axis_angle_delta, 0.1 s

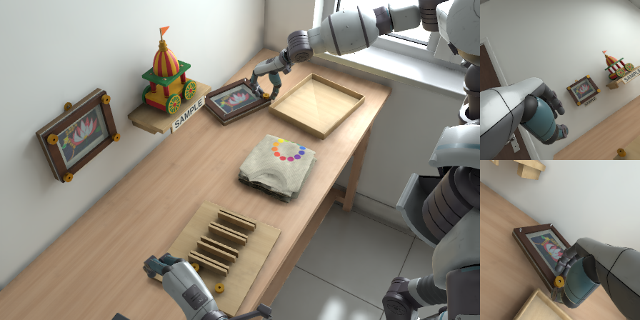R 792 -431 55, -1 -1 -100, 100 5 -1, 37, tips 21 29 153, 34 86 154, 9 87 154. L 533 472 248, 75 -15 -64, -63 13 -77, 24, tips 21 -35 153, 30 -80 155, 6 -80 155. Base. Camera 115 820 1112, 38 -60 -71, -85 -53 -1

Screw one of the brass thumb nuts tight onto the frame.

right position: -0.1 0.0 -0.1; rotation: 0.04 0.02 1.00 12.1; gripper: 3.7; thumb: 0.0 0.0 0.0; index: 0.0 0.1 0.0; middle: 0.0 0.0 0.0
left position: 0.0 0.0 0.0; gripper: 2.4; thumb: 0.0 0.0 0.0; middle: 0.0 0.0 0.0
